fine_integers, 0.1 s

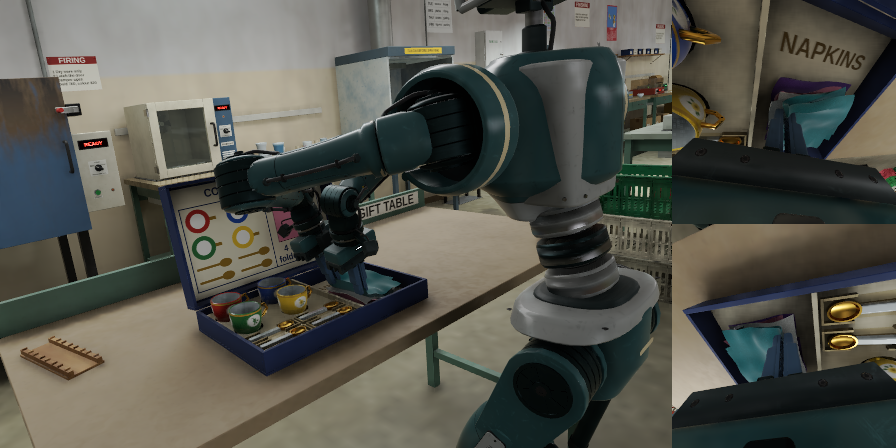R 358 116 60, 8 -25 -97, 4 97 -24, 2. L 446 115 64, -17 -24 -96, -2 -97 24, 4. Base. Camera -359 799 449, 73 -64 -24, -68 -73 -10
35796,11620,5952,388,30365,-3773,236,44628,11542,6370,28860,-653,-2475,424,0,0,0

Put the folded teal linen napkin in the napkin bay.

35751,11613,5864,382,30384,-3786,541,44728,11643,6342,28835,-644,-2473,600,1,14,0
